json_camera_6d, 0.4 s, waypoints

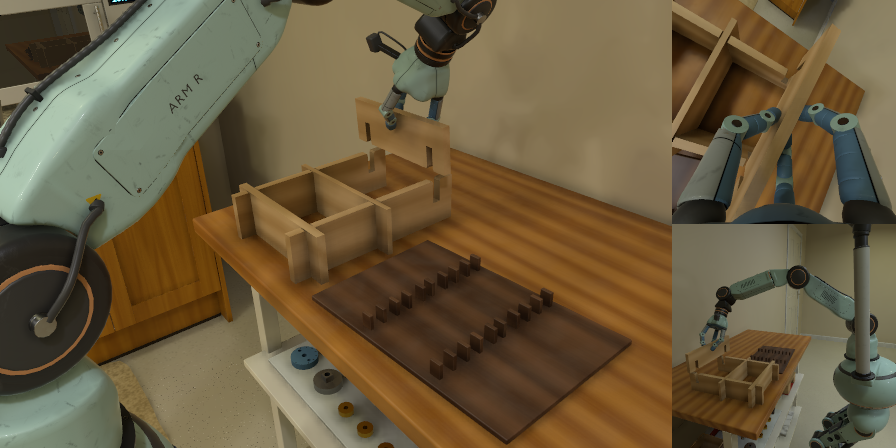R 107 -178 999, -25 53 81, 83 -32 46, 21, tips 0 -12 148, 18 13 146, -19 12 146. Base. Camera 1315, -7 -88 -46
{"arm": {"position": [0.107, -0.178, 0.999], "rotation": [-0.503, -0.788, 0.354, 0.827, -0.321, 0.462], "gripper": 0.021, "thumb": [0.000, -0.012, 0.148], "index": [0.018, 0.013, 0.146], "middle": [-0.019, 0.012, 0.146]}, "base": [0.000, 0.000, 0.000]}

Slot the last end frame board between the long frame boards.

{"arm": {"position": [0.110, -0.137, 1.020], "rotation": [-0.518, -0.791, 0.327, 0.795, -0.303, 0.525], "gripper": 0.007, "thumb": [0.000, 0.004, 0.139], "index": [0.012, 0.003, 0.142], "middle": [-0.015, 0.001, 0.142]}, "base": [0.000, 0.000, 0.000]}
